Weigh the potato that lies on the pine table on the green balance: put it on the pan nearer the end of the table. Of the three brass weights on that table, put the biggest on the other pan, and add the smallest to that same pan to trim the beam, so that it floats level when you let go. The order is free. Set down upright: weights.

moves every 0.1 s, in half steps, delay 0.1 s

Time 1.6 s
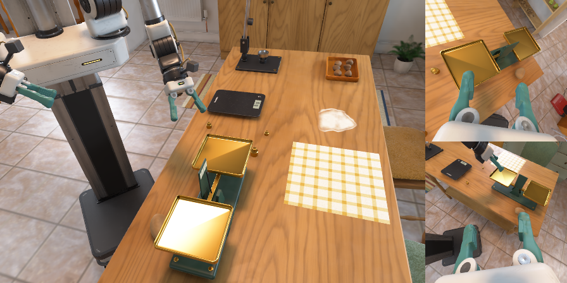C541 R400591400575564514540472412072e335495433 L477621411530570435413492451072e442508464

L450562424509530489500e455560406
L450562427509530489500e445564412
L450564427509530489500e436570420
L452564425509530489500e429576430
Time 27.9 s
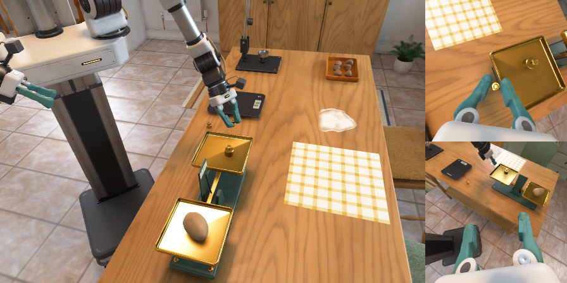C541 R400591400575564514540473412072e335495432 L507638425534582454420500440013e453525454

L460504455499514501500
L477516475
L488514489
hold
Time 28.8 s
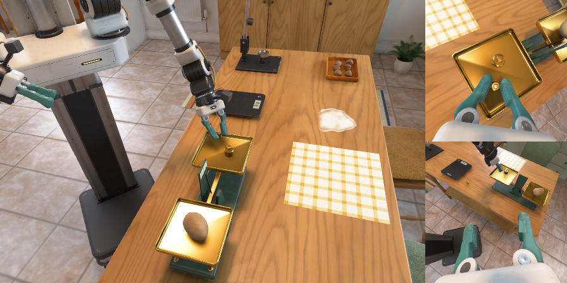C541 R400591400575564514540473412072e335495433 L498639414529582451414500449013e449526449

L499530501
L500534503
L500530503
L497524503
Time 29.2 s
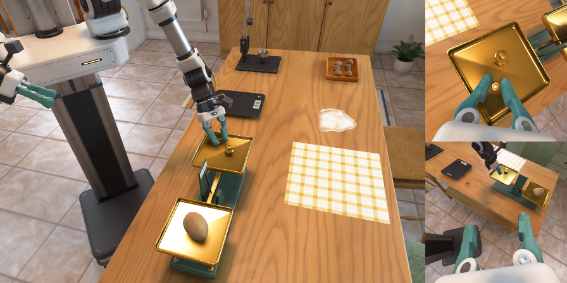C541 R400591400575564514540473412072e335495433 L498645414529582451414499449013e450531447

L499516501
L499508501
hold
hold
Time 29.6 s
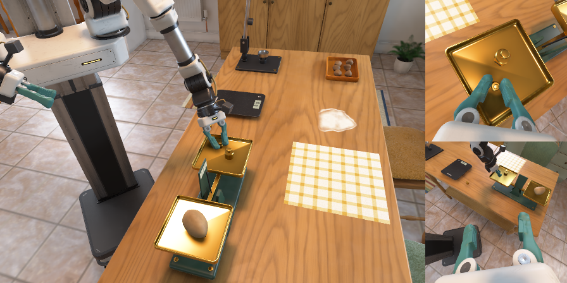C541 R400591400575564514540473412072e335495433 L498649414529582450414500449013e451535445

hold
L499498501500500500527
hold
hold
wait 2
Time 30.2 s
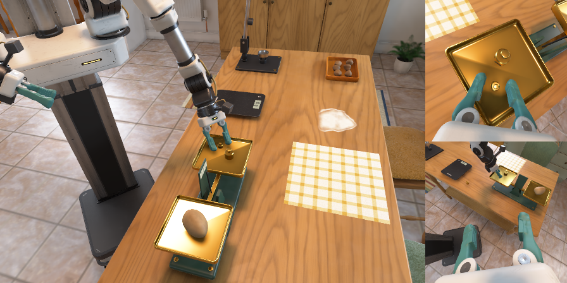C541 R400591400575564514540473412072e335495433 L498649414529582451414500449040e451535445

hold
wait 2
L497480500500500500509e500484508
L497460503e496468517
L494440508e487448525
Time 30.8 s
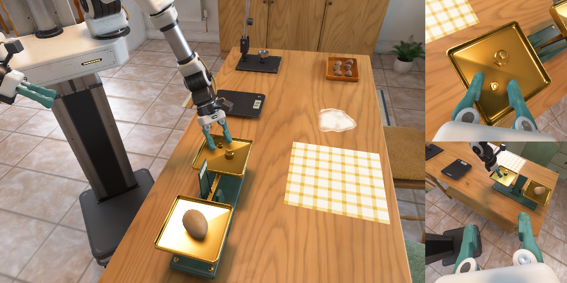C541 R400591400575564514540473412072e335495433 L498646414529582451414499449040e451533446

L489428515e483438532
L476422530e474428540
L463424549e465426545
L454434563e462432548
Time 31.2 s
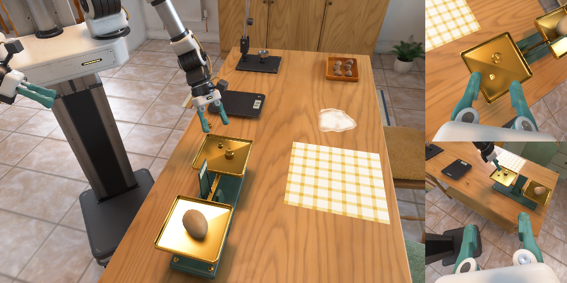C541 R400591400575564514540473412072e335495433 L495631419529582451414500449049e447520453

L450444564500500500500e465440548
L456456556e469452544
L468468542
L482482525
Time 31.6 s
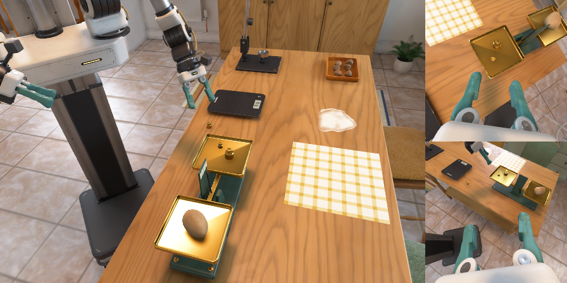C541 R400591400576564514540473412072e335495432 L486620431530582451414500449049e439507463

hold
hold
hold
hold
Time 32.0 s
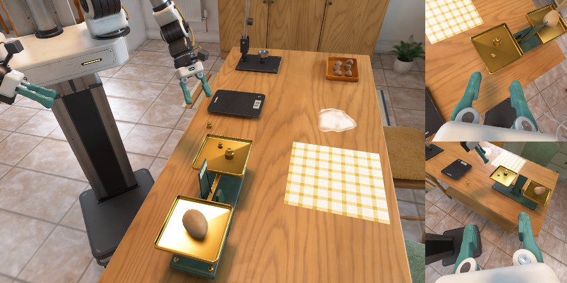C541 R400591400575564514540473412072e335495432 L484618433529582451414500449049e437505465

L497498503
L497498503
L498498504
hold
hold
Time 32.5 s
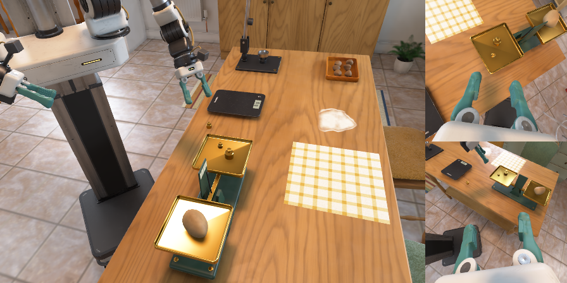C541 R400591400575564514540473412072e335495433 L484618433529582451414500449049e437505466

hold
hold
hold
hold
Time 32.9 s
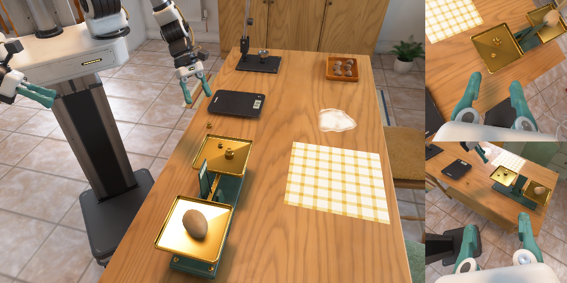C541 R400591400575564514540473412072e335495433 L484618433529582451414500449049e437505466

hold
hold
hold
hold
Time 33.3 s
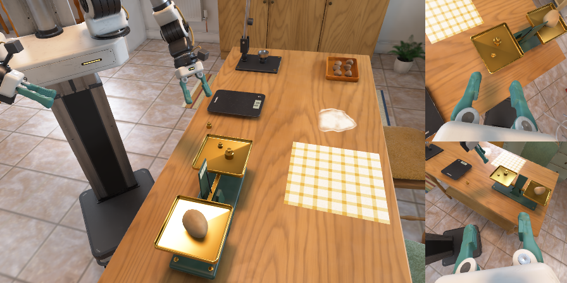C541 R400591400575564514540473412072e335495433 L484618433529582451414500449049e437505466

done
